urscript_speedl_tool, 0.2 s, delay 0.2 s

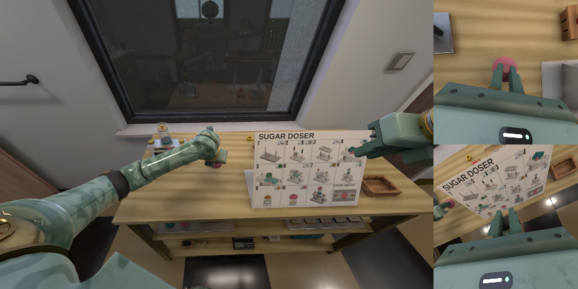R 330 224 225, 8 87 48, 98 1 -19, 14. L -5 471 426, 13 86 49, 97 -2 -24, 14. Base. Camera 571, 0 67 75, 100 0 0

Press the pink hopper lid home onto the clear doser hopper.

speedl(in_tool([0.000, 0.000, 0.000, 0.00, 0.00, 0.00]), a=5) # right
rq_move(222) # right
speedl(in_tool([0.097, -0.200, -0.106, 0.31, 0.00, -0.55]), a=5) # left
rq_move(255) # left
set_base([0.000, 0.000, 0.00])
